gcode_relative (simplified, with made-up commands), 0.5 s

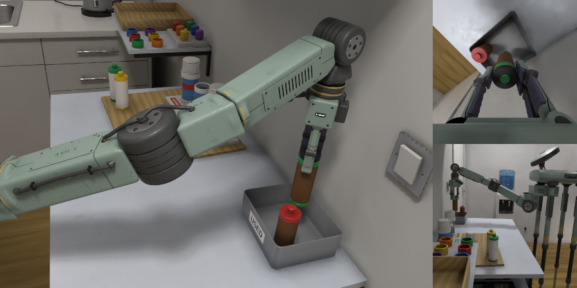R 860 -69 214, 0 0 -100, 59 81 0, 42. Base. Camera 430 -627 652, 31 79 -53, 94 -32 8

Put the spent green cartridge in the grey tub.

G91 G1 X0.3 Y0.0 Z-81.6 A0.0 B0.0 C0.0 S32.4
